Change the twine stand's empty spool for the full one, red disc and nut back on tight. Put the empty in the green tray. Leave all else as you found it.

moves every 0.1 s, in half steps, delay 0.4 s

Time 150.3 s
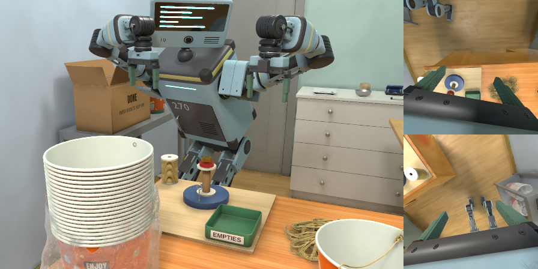C516 R453549586501600501419500559110e401511641 L558549529501600500581500441110e611514581

hold
B503502498
B511509491
B520517483
B529524476
B535528473
B536529471
B534527473
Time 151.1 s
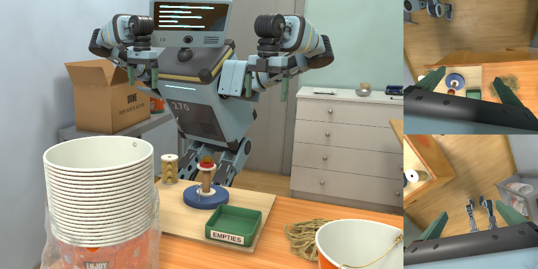C516 R452549585500600500420500560110e401511640 L556549528501600500580500441110e610514578

B528522477
B519515484
B508507493
hold
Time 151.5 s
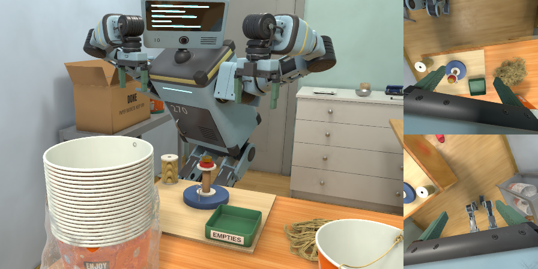C516 R444549569501600501425500567110e399511630 L543549502501600501575500434110e602514553

hold
hold
hold
hold
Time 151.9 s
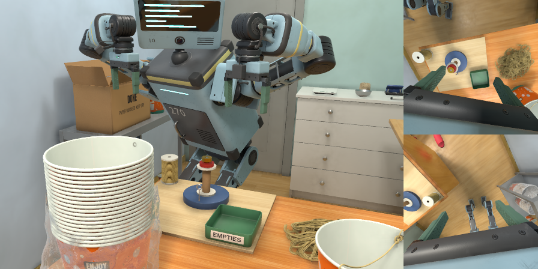C516 R440550563501600501428500570110e397511624 L537550492501600501572500431110e596514537

hold
hold
L488510499500530500460e494488502
L476520499500562500460e488492493
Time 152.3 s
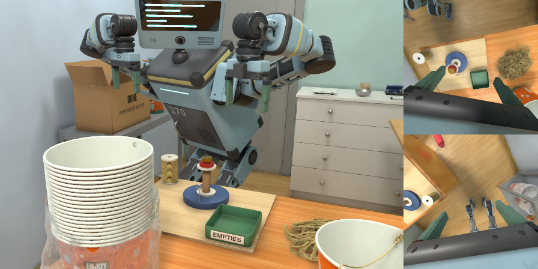C516 R441549563501600501428500569110e397511625 L537549493501600500572500431110e597514537

L470524500500576500460e489508481
L470524500500578500460
L472524498500582500500
L472526498500586500500
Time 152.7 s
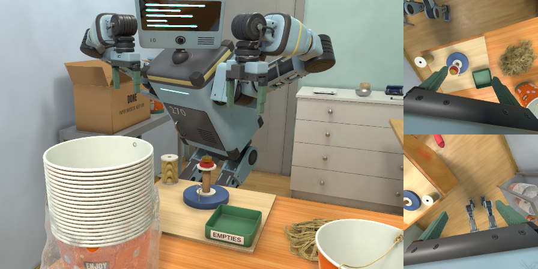C516 R441549563501600501428500569110e397511625 L535551493501600500561500421093e596513537

L472526500500588500500
L472526500500592502500
L472526500500596502500
L474526498500598500500
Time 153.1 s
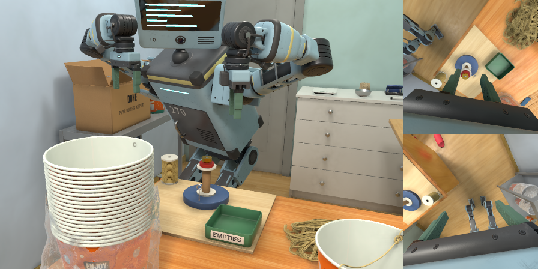C516 R441549563501600501428500569110e397511625 L529556493501600500505500400046e593516533

L474526498498598500500
L474526500498598502500
L474528500500596500500
L474528498500594500500
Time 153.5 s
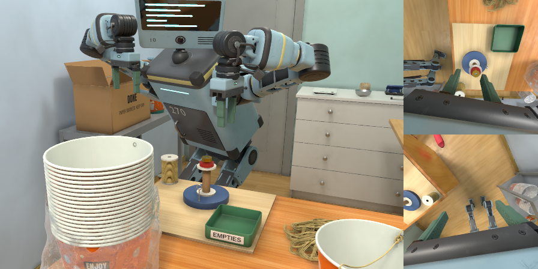C516 R441549563501600501428500569110e397511625 L523562493500600500439501421046e591520528

L476530499500590500500
L478530501500586500500
L480530501500584502500
L482532499500580502500
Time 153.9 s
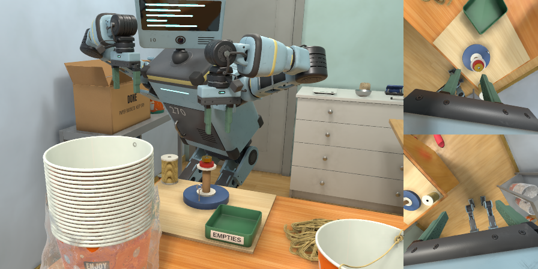C516 R441549563501600501428500569110e397511625 L517568493501600500402501481046e587521525

L486534499498578500500
L490532499498570500500
L496520500500542500500
hold
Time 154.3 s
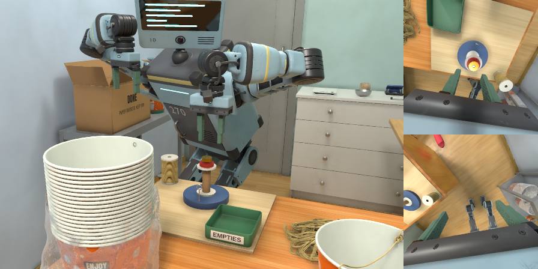C516 R441549563501600501428500569110e397511625 L513574493500600500410500544046e584522522

L500500500500502500500
hold
L500502500
L500516498
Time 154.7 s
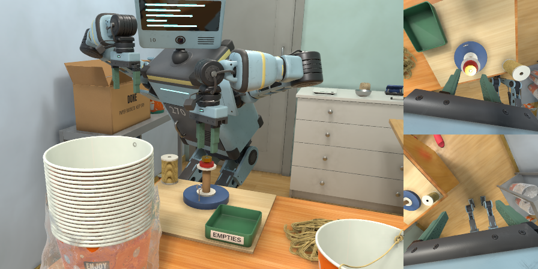C516 R441549563501600501428500569110e397511625 L511580493500600500435500576046e583524520

L498532496
L498536498
L500530500e502520494
L500518500e504516496
Le502504500
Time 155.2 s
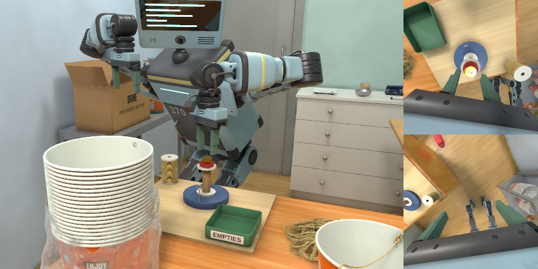C516 R441549564501600501428500569110e397511625 L511582492500600500435500576046e583525520

L500500500
L500500500500500500460
L500500500500500502460
L500500500500500500460
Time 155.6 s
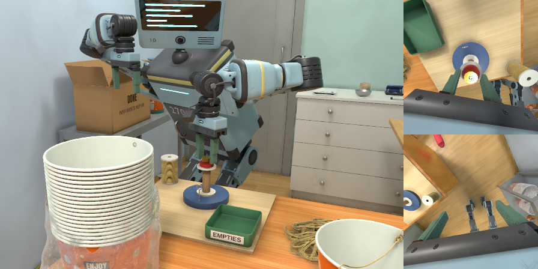C516 R441549563501600501428500569110e397511625 L511587492500600500435500576046e583528519

hold
hold
hold
L500500500500452500500
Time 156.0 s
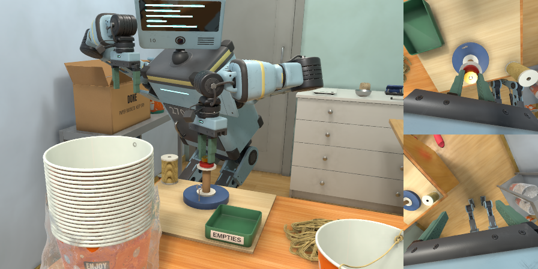C516 R441549563501600501428500569110e397511625 L511587492500600500435500576028e583528519

L500500500500402500500
L500500500500382502500
L500500500500380502500
L500500500502380500500
L500500500502380502500
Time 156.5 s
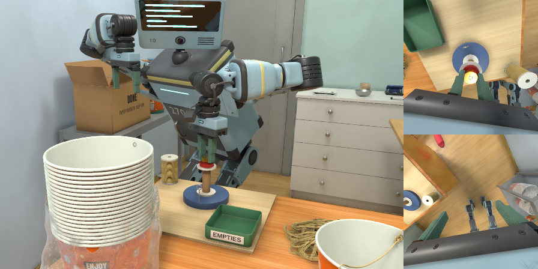C516 R441549563501600501428500569110e397511625 L511587492500600500425500566027e583527519

L500500500500380502500
L500500500500380500500
L500500500500380502500
L500500500500380502500
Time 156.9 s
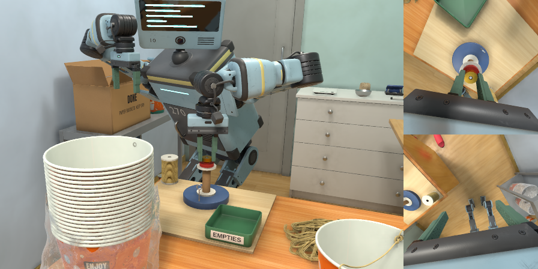C516 R441549563501600501428500569110e397511625 L511587492500600500401500484027e582524520

L498500500500380502500
L498500500500380502500
L498500500502380502500
L498500498502380502500
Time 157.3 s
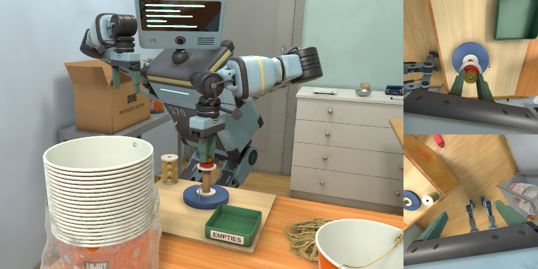C516 R441549564501600501428500569110e397511625 L511587492500600500451500413027e582521521

L500500498500380502500
L500500498500380500500
L498500498502380500500
L498500498502380502500
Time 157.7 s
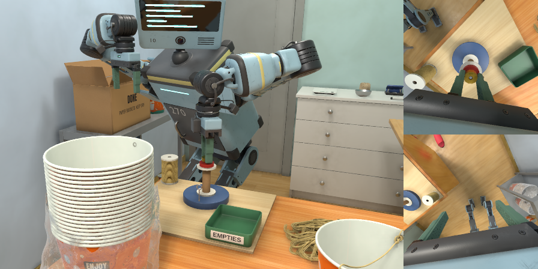C516 R441549564501600501428500569110e397511625 L511587492500600500538500407027e580516522

L500500498500380502500e479460517
L500500498500380502500
L500500498500380500500
L500500498500380500500
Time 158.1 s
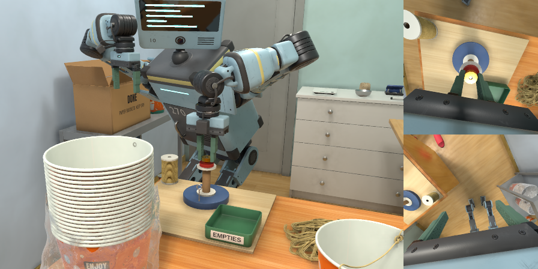C516 R441549564501600501428500569110e397511625 L511587492501600500596500472027e577510524

L500500498500380500500e463456522
L500500498500386500500
L500500498500416500500e479478513
L500500498500452500510e500498502
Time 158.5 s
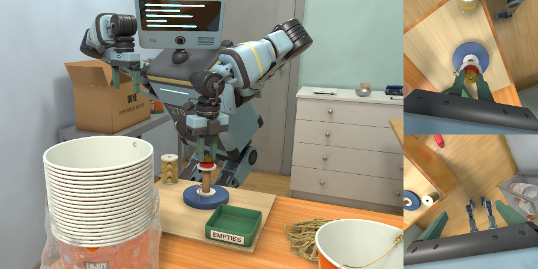C516 R441549564501600501428500569110e397511625 L511587492500600500582500557027e572502528

L500500498500478500500
hold
hold
hold
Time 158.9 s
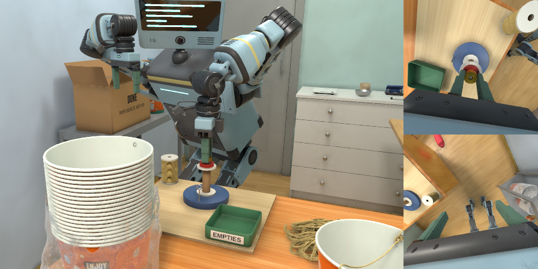C516 R441549564501600501428500569110e397511625 L511587492500600500517500598027e565494532

hold
L500500502500548500500e537538480
L500500502500594500500
L502500498500610500500
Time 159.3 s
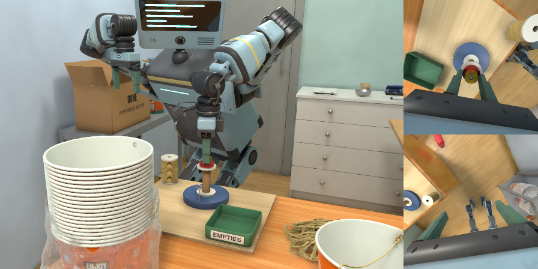C516 R441549563501600501428500569110e397511625 L511587492500600500507500600037e566495532

L500500498498610500500
L500500500500610500500
L500500502500612500500
L500500500500612500500
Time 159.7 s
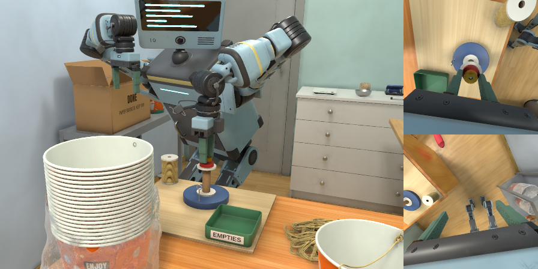C516 R441549563501600501428500569110e397511625 L511587492500600500550500587037e572501528

L500502500498612500500
L500500500498610500500
L500500500500610498500
L500500500500612498500
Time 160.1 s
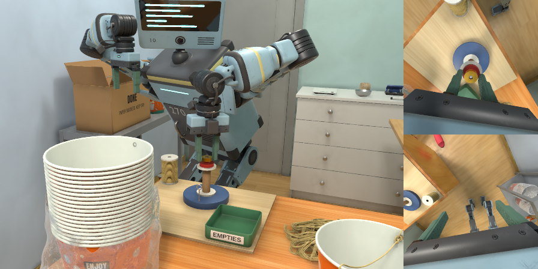C516 R441549563501600501428500569110e397511625 L511587492500600500598500521037e577510525

L500500500500612500500
L500500500500612500500
L500502500498612500500
L500500500498612500500
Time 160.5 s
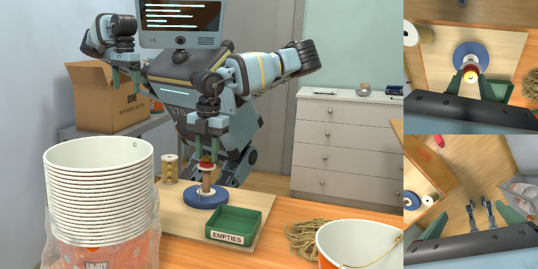C516 R441549564501600501428500569110e397511625 L511587492500600500582500442037e580517522

L500500500500612500500
L500500500500612500500
L500500500498610500500
L500500500498610500500
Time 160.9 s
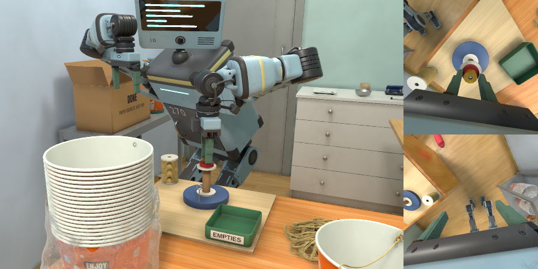C516 R441549563501600501428500569110e397511625 L511587492500600500512500401037e582521521

L500500500500612498500
L500500500500612498500
L500500500500606500500
L500500500500578502500
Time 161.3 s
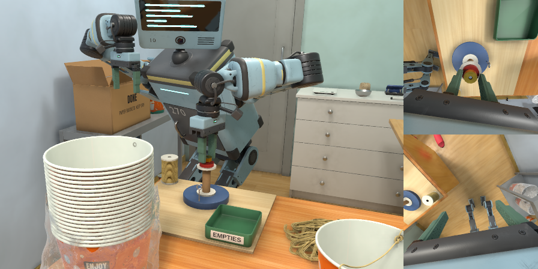C516 R441549563501600501428500569110e397511625 L511587492500600500434500425037e583525520

L500500500498546500463
L500500500498522500500
hold
L500500500
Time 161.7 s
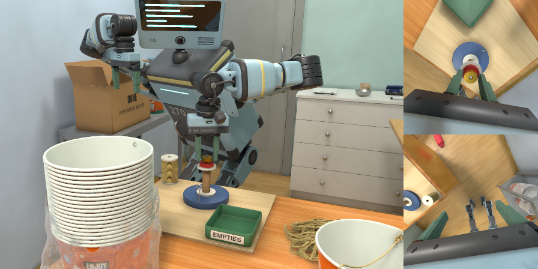C516 R441549563501600501428500569110e397511625 L511587492500600500400500494037e583527519

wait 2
L500500500502452500500
L500500500502404500500
L500500500500386500500
L500500500500386500500
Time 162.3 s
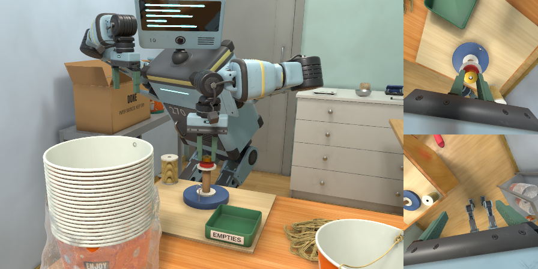C516 R441549563501600501428500569110e397511625 L511587492500600500400500508027e583527519

L500500500500386502500
L500500500500386502500
L498500500502386502500
L498500500502386502500
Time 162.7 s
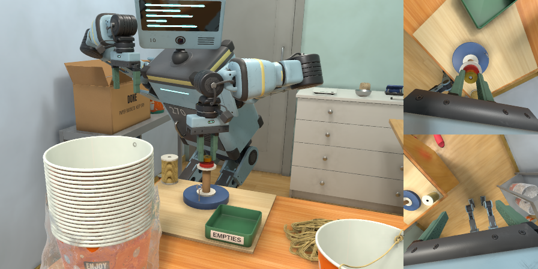C516 R441549563501600501428500569110e397511625 L511587492500600500411500454027e583525519

L498500500500384502500
L498500500500384500500
L498500498502386502500
L498500498500386502500
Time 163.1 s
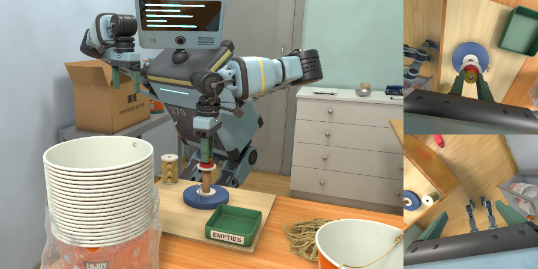C516 R441549564501600501428500569110e397511625 L511587492500600500476500403027e582522520

L500500498500384500500
L500500498500384502500
L500500498500386502500
L500500498502386502500
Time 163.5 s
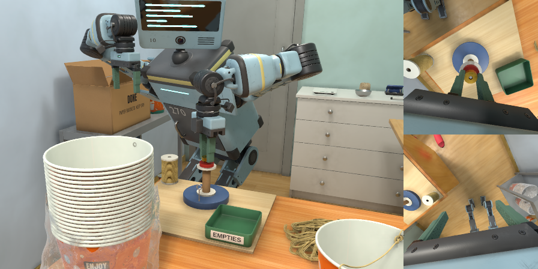C516 R441549564501600501428500569110e397511625 L511587492500600500558500419027e581518522

L500500498502384502500
L500500498500386502500
L500500498500386500500e477460517
L500500498500386500500
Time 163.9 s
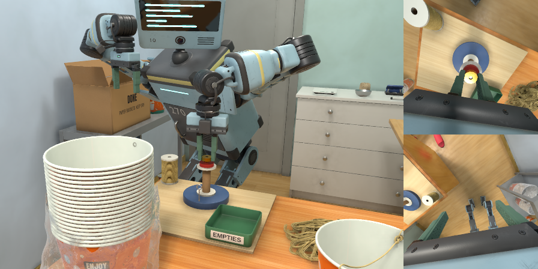C516 R441549564501600501428500569110e397511625 L511587492500600500600500491027e579513523

L500500498500384500500
L500500498500390500500
L500500498500420500500
L500500498500454500510
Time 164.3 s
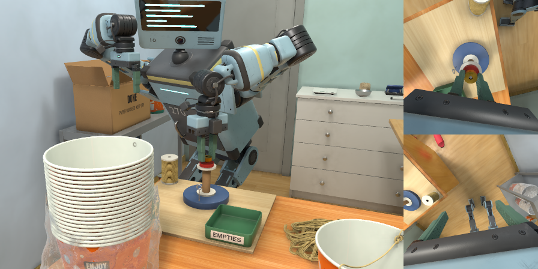C516 R441549564501600501428500569110e397511625 L511587492500600500572500569027e575506526

L500500498500480500500
L502500500500494500500
hold
hold
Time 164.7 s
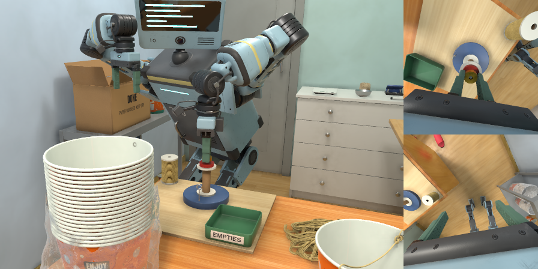C516 R441549564501600501428500569110e397511625 L511587492500600500505500600027e570498530

hold
L500500500500550500500
L500500500500600500500e525532483
L500502500500618500500
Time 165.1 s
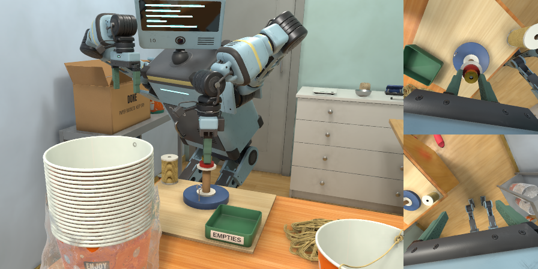C516 R441549563501600501428500569110e397511625 L511587492500600500496500600037e569498530

L500502500500620500500
L500500500500620500500
L500500500498620500500
L500500500498620500500
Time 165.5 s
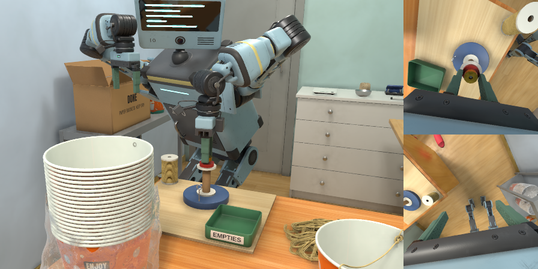C516 R441549563501600501428500569110e397511625 L511587492500600500532500595037e572501528

L500500500500618498500
L500500500500618498500
L500502500498620500500
L500502502500620500500
